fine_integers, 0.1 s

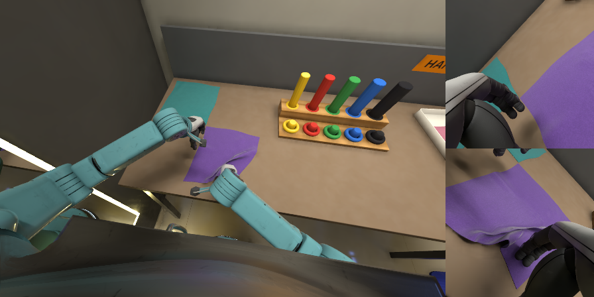R 334 31 821, -13 0 -99, 99 -3 -13, 63, tips 15 8 124, 21 86 126, 5 86 125. L 485 162 878, 0 0 -100, -100 10 0, 62, tips 15 -9 124, 21 -85 125, 5 -85 126. Base. Head 9 57. Camera 117 11 1411, 53 8 -84, 15 -99 0
33388,3144,82058,-21830,-21241,1463,6289,1510,793,12430,2133,8566,12553,487,8599,12541,48450,16197,87772,-21084,23282,43,6170,1519,-857,12447,2113,-8526,12536,451,-8527,12551,0,0,0,1492,10008

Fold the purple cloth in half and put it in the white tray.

32743,1813,81862,-21831,-21186,1573,6258,1521,839,12431,2116,8491,12554,341,8532,12602,48455,16170,87785,-21081,23280,48,6126,1529,-855,12448,2116,-8437,12532,450,-8547,12553,-2,-10,-1,1465,10010
